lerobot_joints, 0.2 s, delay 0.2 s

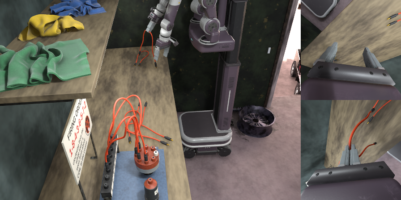R joints -24 -9 42 108 -51 6 -54, 447 -37 1138, 56 16 -81, -63 -55 -54, 6. L joints 7 9 25 126 32 11 -85, 375 208 1048, 21 -7 -98, 72 69 10, 80. Torso joints 816. Base. Camera 428 1784 1831, 2 -81 -58, -100 2 -6
{"right_j1.pos": -23.8, "right_j2.pos": -9.4, "right_j3.pos": 42.2, "right_j4.pos": 108.4, "right_j5.pos": -51.2, "right_j6.pos": 5.7, "right_j7.pos": -53.5, "right_grip.pos": 7, "left_j1.pos": 7.5, "left_j2.pos": 9.3, "left_j3.pos": 24.6, "left_j4.pos": 125.6, "left_j5.pos": 32.0, "left_j6.pos": 10.7, "left_j7.pos": -85.4, "left_grip.pos": 85, "t1.pos": 815.6, "forward.pos": 0.0, "left.pos": 0.0, "turn_left.pos": 0.0}

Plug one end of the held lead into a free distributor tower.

{"right_j1.pos": -21.9, "right_j2.pos": 16.1, "right_j3.pos": 4.2, "right_j4.pos": 128.8, "right_j5.pos": -55.2, "right_j6.pos": -4.5, "right_j7.pos": -48.8, "right_grip.pos": 0, "left_j1.pos": -3.0, "left_j2.pos": -3.5, "left_j3.pos": 48.9, "left_j4.pos": 118.7, "left_j5.pos": 26.6, "left_j6.pos": -2.2, "left_j7.pos": -77.4, "left_grip.pos": 85, "t1.pos": 815.6, "forward.pos": 0.0, "left.pos": 0.0, "turn_left.pos": 0.0}
